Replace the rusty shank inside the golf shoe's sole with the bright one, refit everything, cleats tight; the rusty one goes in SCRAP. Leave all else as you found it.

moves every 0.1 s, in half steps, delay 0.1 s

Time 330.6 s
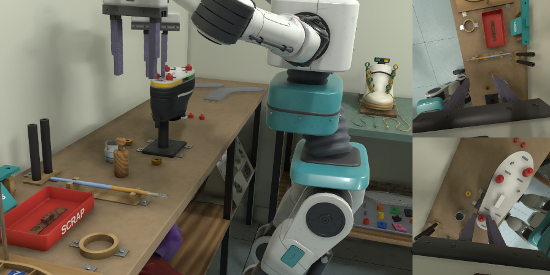C519 R465565569500600500598500521030e519487620 L462552499500600500404500527070e507513446

R500500500500380500500
R500500502500380500500
R500500500500380500500
R500500500500380500500e492516508
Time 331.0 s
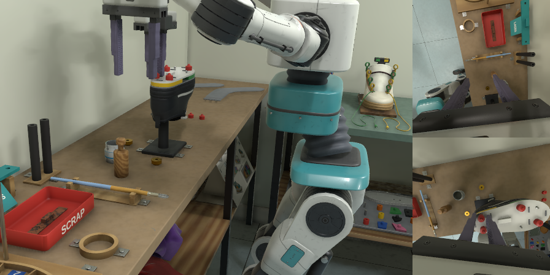C519 R465565569500600500545500589030e516492624 L462552499500600500404500527070e507513446

R500500500500382500500
R500500500500382500500
R500502500500380498500
R500502500500380498500
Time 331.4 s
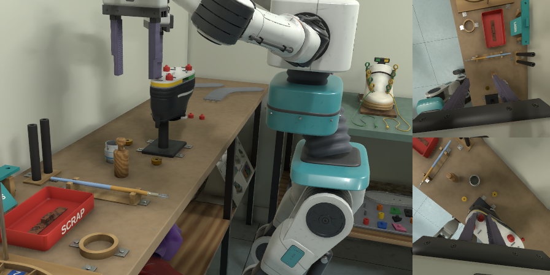C519 R465565569499600500458500591030e514496626 L462552499500600500404500527070e507513446

R500500498500382500500
R502500500500382500500
R502500500500380500500e495510503
R500500500500380500500
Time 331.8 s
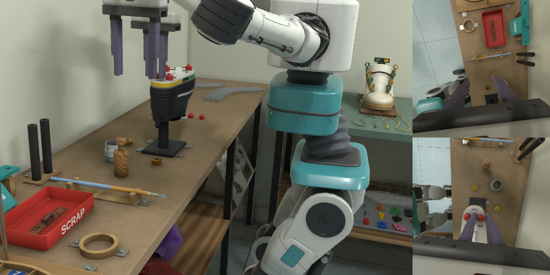C519 R465565569500600500403500524030e512500628 L462552499500600500404500527070e507513446

R500500500500380500500
R500500500500380500500
R500500500500382500500
R500500500500382500500
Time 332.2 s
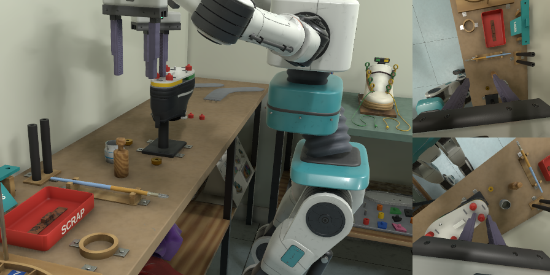C519 R465565569500600500421500438030e511503629 L462552499500600500404500527070e507513446

R500500500502380500500
R500500500502400500470
R500500500500446500500
R500500500500484500500
